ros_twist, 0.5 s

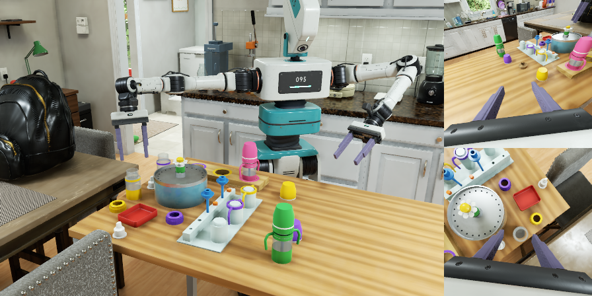R 370 -741 166, 27 4 -96, 10 -100 -1, 78. L 544 28 155, 40 -75 -53, -88 -47 0, 75. Base. Camera 1865 -760 715, -92 22 -33, 23 97 0

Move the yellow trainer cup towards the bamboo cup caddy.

right_twist: {linear: {x: 0.002, y: -0.020, z: -0.037}, angular: {x: 0.00, y: 0.02, z: -0.25}}
right_gripper: {position: 0.078}
left_twist: {linear: {x: 0.000, y: 0.000, z: 0.000}, angular: {x: 0.00, y: 0.00, z: 0.00}}
left_gripper: {position: 0.075}
cmd_vel: {linear: {x: 0.000, y: 0.000}, angular: {z: 0.000}}
